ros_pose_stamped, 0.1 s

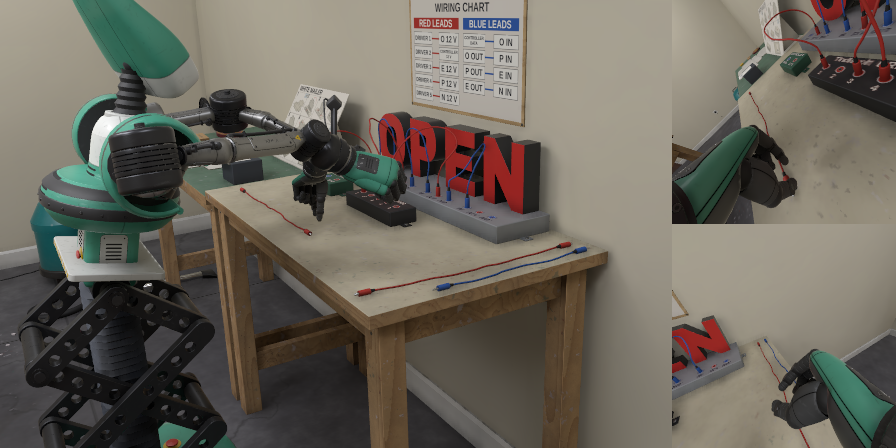R 488 -360 202, 51 49 -71, 69 -72 0, 6, tips 15 32 125, 16 61 125, 6 43 74, -10 40 66, -22 40 59. L 502 29 54, 0 4 -100, -15 -99 -4, 11, tips 15 -29 125, 15 -65 125, 6 -44 74, -10 -40 66, -22 -39 59. Base. Camera -194 -1525 578, 41 86 -31, 89 -45 -6
right_pose: {position: {x: 0.4883, y: -0.3605, z: 0.2021}, orientation: {x: -0.859, y: -0.345, z: -0.351, w: 0.141}}
right_gripper: {position: 0.0055}
right_thumb: {thumb_x: 0.0149, thumb_y: 0.0318, thumb_z: 0.1248}
right_index: {index_x: 0.0157, index_y: 0.0614, index_z: 0.1254}
right_middle: {middle_x: 0.0062, middle_y: 0.0434, middle_z: 0.0744}
right_ring: {ring_x: -0.0096, ring_y: 0.0403, ring_z: 0.0655}
right_little: {little_x: -0.0217, little_y: 0.0396, little_z: 0.0593}
left_pose: {position: {x: 0.5022, y: 0.0294, z: 0.0535}, orientation: {x: -0.997, y: 0.078, z: 0.003, w: 0.020}}
left_gripper: {position: 0.0107}
left_thumb: {thumb_x: 0.0149, thumb_y: -0.0287, thumb_z: 0.1246}
left_index: {index_x: 0.0153, index_y: -0.0649, index_z: 0.1253}
left_middle: {middle_x: 0.0061, middle_y: -0.0440, middle_z: 0.0740}
left_ring: {ring_x: -0.0099, ring_y: -0.0398, ring_z: 0.0663}
left_little: {little_x: -0.0217, little_y: -0.0393, little_z: 0.0593}
base: {forward: 0.0000, left: 0.0000, turn_left: 0.000}

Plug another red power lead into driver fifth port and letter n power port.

right_pose: {position: {x: 0.4878, y: -0.3610, z: 0.2021}, orientation: {x: -0.859, y: -0.345, z: -0.352, w: 0.141}}
right_thumb: {thumb_x: 0.0149, thumb_y: 0.0316, thumb_z: 0.1242}
right_index: {index_x: 0.0150, index_y: 0.0616, index_z: 0.1253}
right_middle: {middle_x: 0.0061, middle_y: 0.0433, middle_z: 0.0745}
right_ring: {ring_x: -0.0096, ring_y: 0.0404, ring_z: 0.0653}
right_little: {little_x: -0.0216, little_y: 0.0396, little_z: 0.0594}
left_pose: {position: {x: 0.5018, y: 0.0290, z: 0.0537}, orientation: {x: -0.997, y: 0.078, z: 0.003, w: 0.020}}
left_thumb: {thumb_x: 0.0150, thumb_y: -0.0285, thumb_z: 0.1247}
left_index: {index_x: 0.0146, index_y: -0.0649, index_z: 0.1253}
left_middle: {middle_x: 0.0058, middle_y: -0.0433, middle_z: 0.0735}
left_ring: {ring_x: -0.0099, ring_y: -0.0398, ring_z: 0.0665}
left_little: {little_x: -0.0215, little_y: -0.0393, little_z: 0.0593}
base: {forward: -0.0104, left: -0.0476, turn_left: -0.001}
